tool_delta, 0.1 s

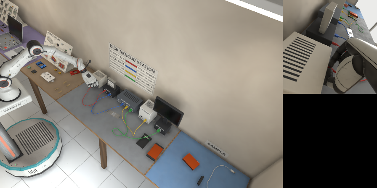R -313 1518 1470, 14 98 14, 72 0 -69, 0, tips 25 53 154, 26 78 156, 9 64 89, -14 62 79, -31 60 72. Base. Camera 1550, 8 73 68, 99 -11 0

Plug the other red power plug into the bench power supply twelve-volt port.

R508499501499500503501t505526483i505476484m500500500r500500499l500500500 B500500500
